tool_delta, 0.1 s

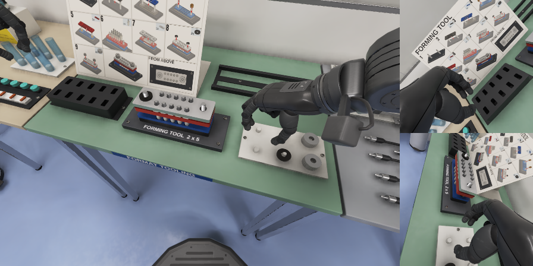R 132 314 228, -1 100 1, -74 -1 67, 47, tips 15 15 124, 23 76 125, 6 78 125, -10 40 66, -21 40 59. L -392 213 369, 4 100 7, -53 8 -85, 18, tips 15 -30 125, 24 -63 126, 6 -63 125, -10 -40 66, -21 -39 60. Camera 396, 0 82 58, 100 0 0

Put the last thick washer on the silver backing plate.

R484458517502500485501t500500500i501502500r500500499l500500500 L498501501500500500500t500501499i500500500m500499500l500500500
